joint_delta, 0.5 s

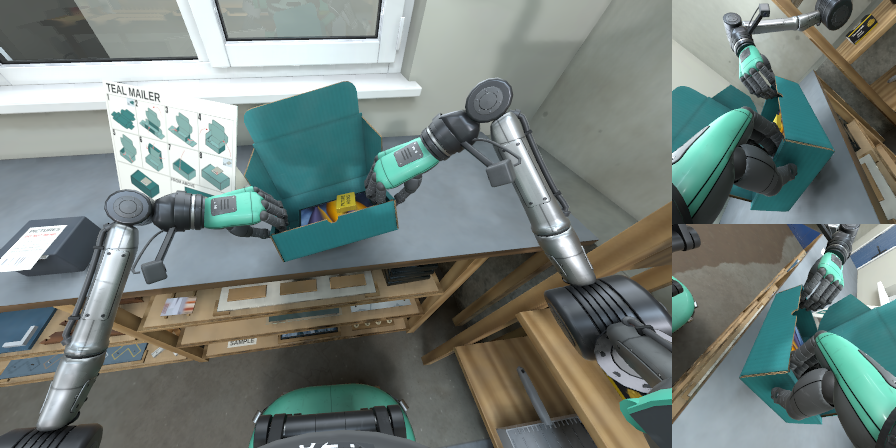R joints 47 34 -21 111 77 -100 -52, 472 -133 935, 19 -3 -98, -10 99 -5, 4, tips 15 34 124, 20 53 126, 3 55 126, -12 57 120, -27 55 109. L joints 16 25 -3 119 82 -77 -59, 445 93 894, 25 -45 -86, -9 87 -48, 5, tips 15 -34 124, 21 -54 123, 4 -53 126, -12 -55 121, -27 -55 109. Torso joints 211. Base. Head -4 40. Camera 155 -5 1256, 64 -5 -77, -6 -100 1

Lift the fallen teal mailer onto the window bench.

R542493477386579500510496t505524491i499489496m501493496r501497499l500500500 L630512445430508421619495t503478492i499505498m500507497r501509495l500500500
